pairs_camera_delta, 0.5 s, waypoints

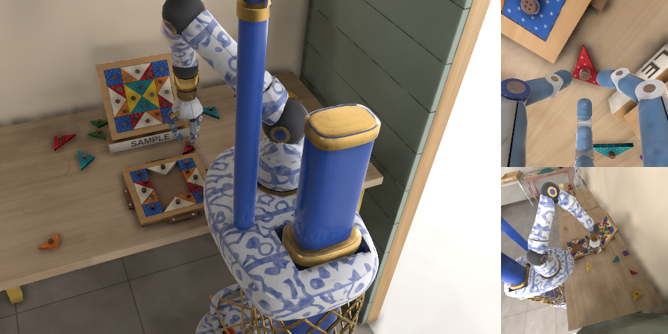R -192 -96 1679, -4 76 65, -46 -59 66, 31, tips 0 -24 146, 20 12 147, -21 12 146. Base. Camera 1107, 4 -74 -67

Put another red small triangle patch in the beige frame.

position x=-1 y=+19 z=+17 rotation rx=+0.0 ry=+0.1 rz=+0.1 grip=-13 thumb thumb_x=+0 thumb_y=+8 thumb_z=+0 index index_x=-7 index_y=-4 index_z=+0 middle middle_x=+5 middle_y=-3 middle_z=+0 | base forward=+0 left=+0 turn_left=+0.0
